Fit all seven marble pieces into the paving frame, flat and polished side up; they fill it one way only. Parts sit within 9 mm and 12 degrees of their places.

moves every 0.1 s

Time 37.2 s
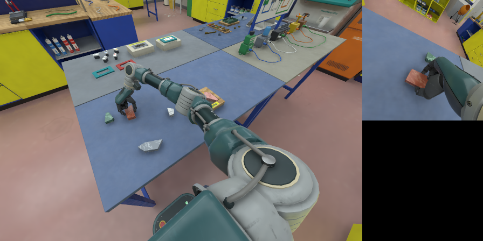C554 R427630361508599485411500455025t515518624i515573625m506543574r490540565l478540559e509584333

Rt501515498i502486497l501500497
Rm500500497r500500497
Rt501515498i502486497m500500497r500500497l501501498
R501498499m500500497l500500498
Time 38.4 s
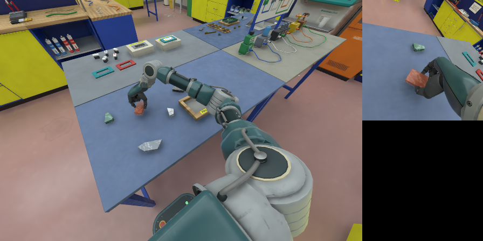C554 R445621363498599484401500513024t515519624i515572625m506544563r490541557l478541551e540588335

R530493503499529500500
R530493503500529500500m500501500r499501499e541493493
R531494503500528500500e538491493
R531495502500528500500e535491492
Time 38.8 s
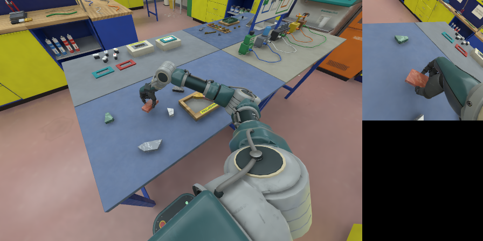C554 R458619365492599485415500552024t515519624i515572625m506545563r490542556l478542551e557586332

R531496502500529500500
R530495502500529500500
R530496502500529500500
R531496503500529500500
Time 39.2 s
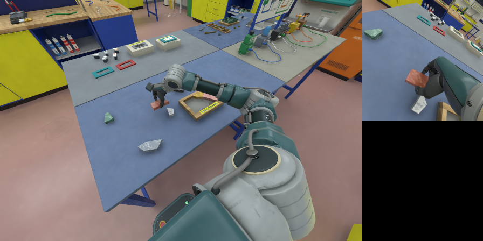C554 R471618367486599491444500583024t515519624i515572625m506545563r490542556l478542551e569582328

R531497503500529499500
R531497503500529499500
R530497502500529500500
R530498502500529500500
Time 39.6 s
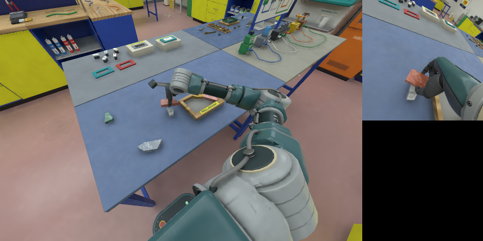C554 R484617369483598497484500599024t515519624i515572625m506545563r490542556l478542551e576580325

R530498502500529500500
R530499502499528499500
R530499502499528499500
R530500502500529499500
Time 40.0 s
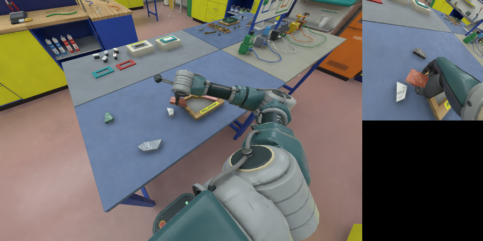C554 R497617371483598504525501597024t515519624i515572625m506545563r490542556l478542551e579579323

R531500502500529499500
R530501502500529500500e501499499
R527503502500529500500e497501501
R523504501499528499500
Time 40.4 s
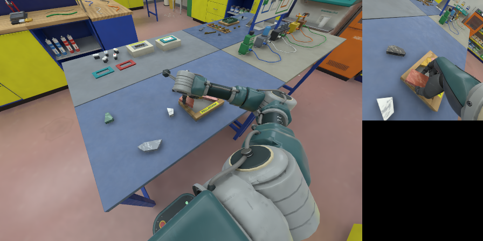C554 R509618373486598511563501578024t515519624i515572625m506545563r490542556l478542551e579580323

R516505500499524499500
R510504500500518499500
R504503499500510499500
hold
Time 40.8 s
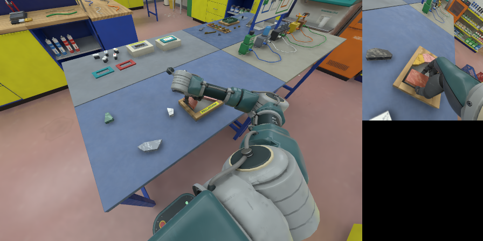C554 R513620373489599513579500562024t515519624i515572625m506545563r490542556l478542551e576583324

hold
hold
R500500499498500501500t499514498r500501499
R501502500496501501500
R502506501496501502500
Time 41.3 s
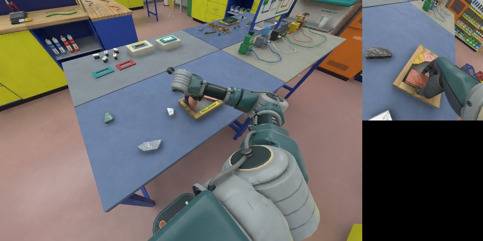C554 R513621373489599510579503561025t514519624i515572625m506545563r490543556l478542550e575583324

R501508501497500504500t501515497
R500509500496500507500
R500507501494500510500
R501506502494500511500
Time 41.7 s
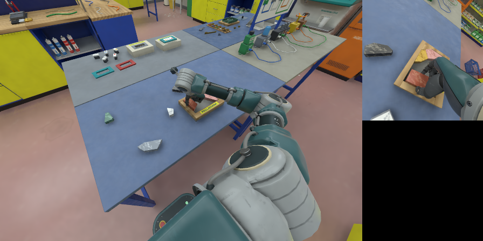C554 R513625374479598503578515561024t513520624i515572625m506545563r490543556l478542550e578583322

R501504502494500510500t502511498i502489498
R501502500496500506500t501504500i501496500
Rt500499500i500501500
Rt499499500
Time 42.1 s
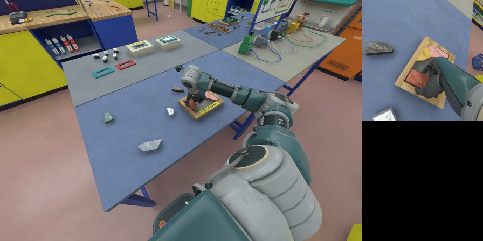C554 R513626375470595497576526559026t514519625i515573626m506545563r490543556l478542550e581581321

Rt499498500i499501500
Rt500497500i500503500m500500501r500500501
Ri500504500m500499502r500499501l500499501
Rm500499505r500499502l501497503
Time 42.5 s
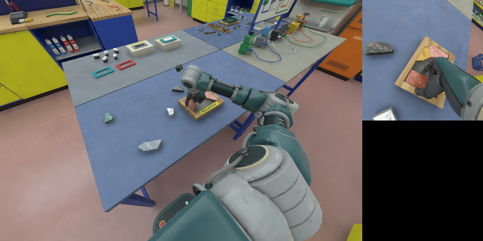C554 R513626375470595498576525559030t513516625i515576626m506545564r490543556l478542551e581581321

Rt501500500m500498507r500498506l500499504
Rm500499507r500498505l500499503
R499499498m500500505r500499502l501500506
R497499497t501500500m500500503r500499503l501499504
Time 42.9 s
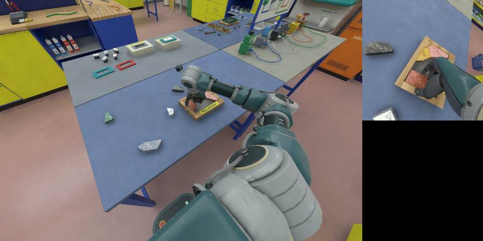C554 R513626375470595498576525559030t514516625i515578626m506543572r490540561l478539555e581581321

R495499496m500500502l501500504
R496499496r500500502l500500502
Rr500500502
R500499498
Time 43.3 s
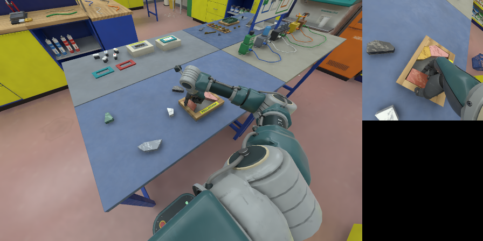C554 R512626374470595498576525559030t515516625i515579626m506543574r490540565l479539560e580582321

Rr500500502
R499498499t500497500i500502500
R499493501t500492500i500508500
R497486503500498500500t500487500i501515500
R488481506501495498500i500511500
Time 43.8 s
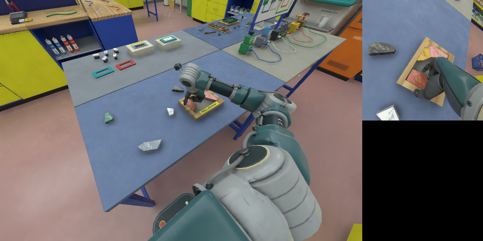C554 R511623375470595497576525560041t515509625i515587626m506543574r490540566l479539560e579582322

R477480509501491496500
R463481511501488494500
R452481513501486493500e453505523
R447483513502485493500
